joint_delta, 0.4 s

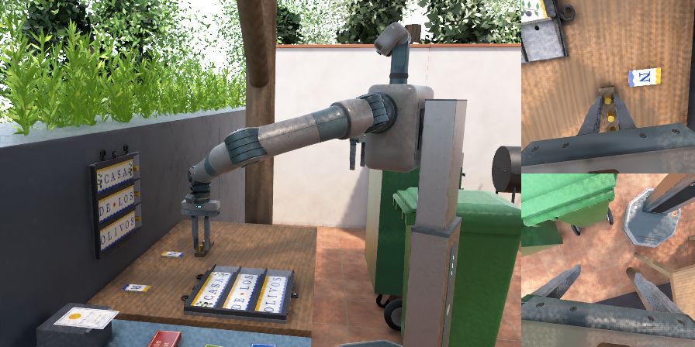R joints 91 88 -96 142 -94 87 -126, 345 -414 1036, 0 0 -100, 0 100 0, 128. L joints 68 60 -92 87 79 -68 -35, 582 468 833, 0 0 -100, 90 43 0, 28. Torso joints 803. Base. Camera -401 1556 1367, 55 -82 -18, -83 -56 1

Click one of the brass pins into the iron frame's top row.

L500500500500500499500472 B500500500
